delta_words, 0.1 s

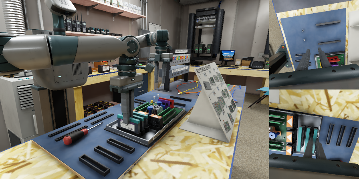R -24 250 542, 1 100 -1, -58 0 -81, 10. L 153 184 946, 0 100 0, 81 0 -58, 33. Camera 325, 0 24 97, 100 0 0

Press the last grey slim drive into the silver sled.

R down 21 tipaway 0 close 10 L right 1 down 1 near 1 tipaway 0
